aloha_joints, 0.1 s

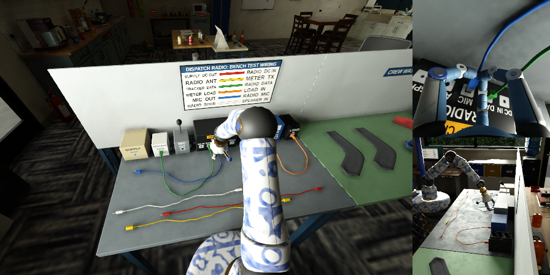R joints 9 43 8 97 -17 18 -73, 649 -35 20, 39 -2 -92, 11 99 2, 4, tips 0 -17 133, 4 0 132, -6 6 134. Torso joints 540. Base. Head -10 42. Camera 22 137 721, 73 -13 -67, -17 -99 0
[0.165, 0.747, 0.144, 1.693, -0.293, 0.321, -1.270, 0.03, 0.000, -0.017, 0.133, 0.004, 0.000, 0.132, -0.006, 0.006, 0.134, 0.540, 0.000, 0.000, 0.000, -0.173, 0.734]

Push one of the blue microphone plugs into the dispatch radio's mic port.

[0.164, 0.758, 0.146, 1.671, -0.293, 0.330, -1.272, 0.00, 0.000, -0.011, 0.130, -0.001, -0.001, 0.129, 0.000, -0.001, 0.129, 0.540, 0.000, 0.000, 0.000, -0.173, 0.734]
